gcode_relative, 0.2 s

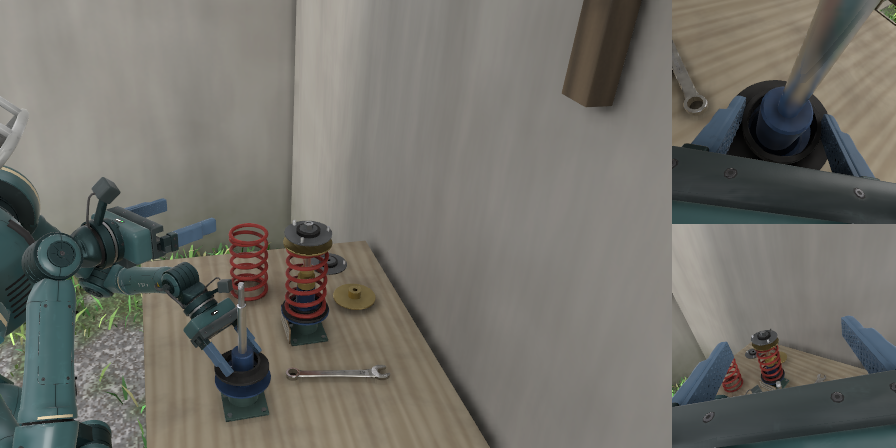R 406 -183 517, 84 54 -7, 55 -83 11, 110. L 508 -67 109, 49 -66 -56, -78 -62 4, 75. Base. Camera 362 -1066 1005, 27 83 -49, 96 -28 6

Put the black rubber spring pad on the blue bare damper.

T2 G91 G1 X0.1 Y-0.3 Z-4.0 A0.0 B0.0 C0.0 S69.0
